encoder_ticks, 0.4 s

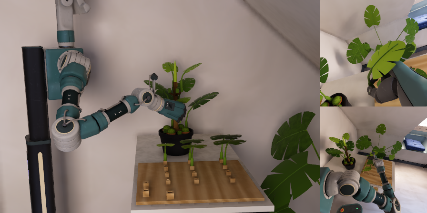R joints -26 46 29 130 53 -48 74, 460 -295 248, 50 67 -55, 78 -62 -5, 0, tips 15 36 124, 16 56 125, 7 45 63, -10 42 56, -22 42 51. Torso joints 738. Base. Camera -197 -1810 594, 35 92 -19, 93 -36 -2
1752,2571,2377,3532,2651,1500,2889,0,15,36,124,16,56,125,7,45,63,-10,42,56,-22,42,51,738,0,0,2048

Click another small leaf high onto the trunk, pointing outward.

2038,2661,2138,3546,2558,1378,3054,0,17,51,118,19,40,119,6,45,63,-10,42,56,-21,41,51,738,0,0,2048
